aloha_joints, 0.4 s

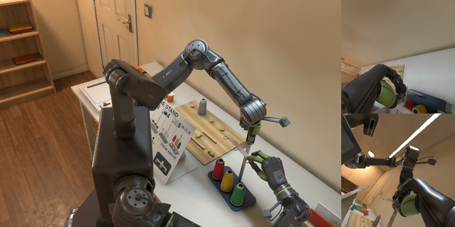R joints 74 30 -87 70 10 73 74, 462 16 257, -32 88 -34, -11 32 94, 3, tips 15 36 125, 23 54 126, 6 53 125, -10 43 56, -22 42 51. L joints 131 13 -119 94 101 -97 130, 483 106 282, 0 0 -100, -46 -89 0, 23, tips 16 -24 124, 24 -62 126, 6 -61 125, -10 -40 60, -21 -40 54. Torso joints 447. Base. Camera 81 -655 1008, 9 78 -61, 99 -10 2
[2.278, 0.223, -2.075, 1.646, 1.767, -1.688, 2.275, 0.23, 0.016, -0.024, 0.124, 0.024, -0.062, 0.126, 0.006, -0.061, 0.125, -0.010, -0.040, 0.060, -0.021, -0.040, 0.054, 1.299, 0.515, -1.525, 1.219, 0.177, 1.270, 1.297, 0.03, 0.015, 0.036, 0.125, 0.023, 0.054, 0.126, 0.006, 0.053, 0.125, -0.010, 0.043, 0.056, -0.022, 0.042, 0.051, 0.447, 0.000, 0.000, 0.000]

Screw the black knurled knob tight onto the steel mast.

[2.253, 0.553, -1.968, 1.946, 1.449, -1.301, 1.548, 0.08, 0.016, -0.035, 0.122, 0.023, -0.055, 0.124, 0.006, -0.058, 0.123, -0.010, -0.041, 0.057, -0.021, -0.041, 0.051, 1.301, 0.514, -1.525, 1.218, 0.176, 1.271, 1.298, 0.00, 0.016, 0.047, 0.121, 0.021, 0.043, 0.122, 0.006, 0.053, 0.125, -0.010, 0.043, 0.056, -0.021, 0.042, 0.051, 0.447, 0.000, 0.000, 0.000]
